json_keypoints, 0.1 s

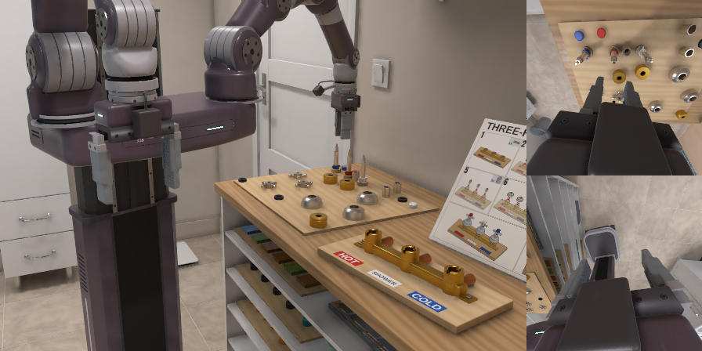R 357 -206 261, 0 0 -100, 0 -100 0, 94. L -19 652 152, 0 -2 -100, 88 -47 1, 38. Base. Camera 1023 -536 491, -73 62 -29, 65 76 -1
{"right": {"points": [357.5, -205.7, 380.6, 357.4, -148.7, 260.5, 357.4, -262.7, 260.6]}, "left": {"points": [-19.4, 654.3, 271.9, 6.7, 638.5, 152.3, -44.6, 666.1, 151.6]}, "base": [0.0, 0.0, 0.000]}

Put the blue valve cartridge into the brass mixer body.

{"right": {"points": [357.3, -205.4, 380.6, 357.2, -148.5, 260.6, 357.2, -262.5, 260.6]}, "left": {"points": [-58.3, 680.4, 260.8, -31.3, 668.3, 140.9, -85.6, 689.4, 140.7]}}
